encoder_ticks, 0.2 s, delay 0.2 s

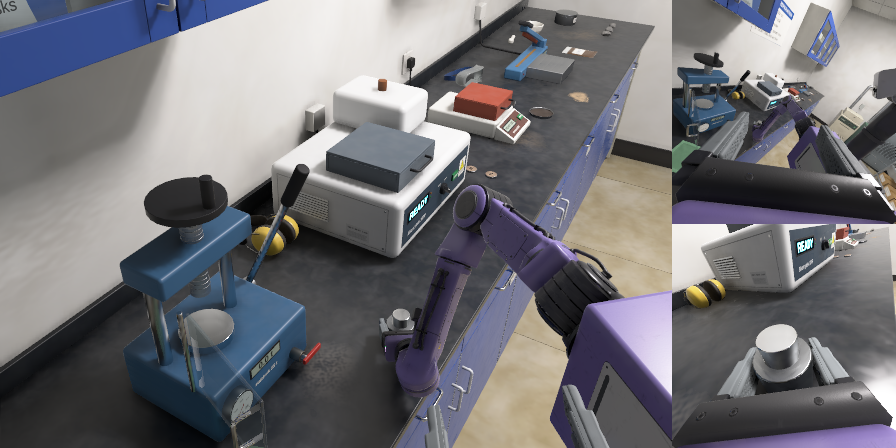R joints 131 89 -10 119 -32 135 108, 215 -598 35, -15 -94 -31, -99 16 0, 67. L joints 157 48 46 97 55 -87 142, 392 81 612, -28 -95 -14, -93 24 26, 94. Torso joints 822. Camera 592 343 1003, -19 -80 -57, -97 23 1
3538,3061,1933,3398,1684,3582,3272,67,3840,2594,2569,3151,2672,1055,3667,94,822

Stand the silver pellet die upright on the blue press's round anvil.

3606,2961,1843,3433,1794,3545,3362,57,3841,2596,2567,3151,2672,1052,3668,94,822
